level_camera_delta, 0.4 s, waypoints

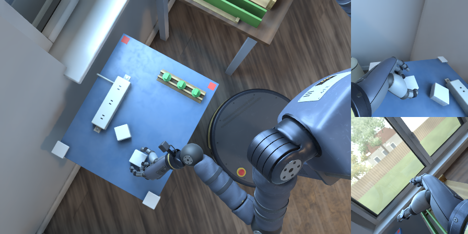R 258 882 568, -98 10 -18, -19 -13 97, 96, tips 15 -12 123, 21 106 124, 4 106 125, -13 107 122, -28 104 102. L -123 1150 -34, -64 69 35, 48 0 88, 40, tips 14 -9 124, 15 -85 126, 6 -44 74, -10 -40 66, -21 -40 59. Base. Camera 1210, 1 99 10, 100 -1 0

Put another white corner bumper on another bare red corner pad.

R500500500 L500525500500500500500t500499500i500500499m500500499r500500500l500500499 B500500500
